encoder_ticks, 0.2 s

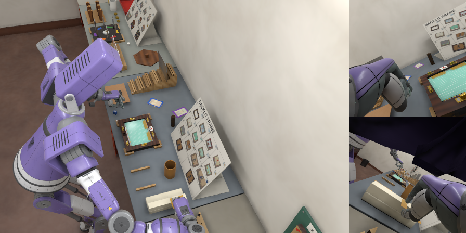R joints 50 55 -20 57 125 -101 -105, 416 -354 75, 1 53 -85, 1 85 53, 7, tips 15 31 124, 15 63 125, 6 44 74, -10 41 66. L joints 81 104 -120 140 -57 -43 135, 319 312 87, 44 -15 -89, -90 -8 -43, 0, tips 21 -44 80, 18 -48 125, 6 -43 74, -10 -41 66. Torso joints 442. Base. Camera 146 -971 1388, 25 63 -73, 95 -32 4
2618,2672,1815,2692,3467,897,854,7,15,31,124,15,63,125,6,44,74,-10,41,66,2974,3230,679,3640,1401,1553,3586,0,21,-44,80,18,-48,125,6,-43,74,-10,-41,66,442,0,0,2048

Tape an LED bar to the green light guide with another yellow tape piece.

2618,2675,1817,2695,3469,896,859,2,15,35,124,15,59,125,6,44,74,-10,41,65,2974,3230,679,3640,1401,1553,3586,0,21,-44,80,17,-48,125,6,-43,74,-10,-41,66,442,0,0,2048
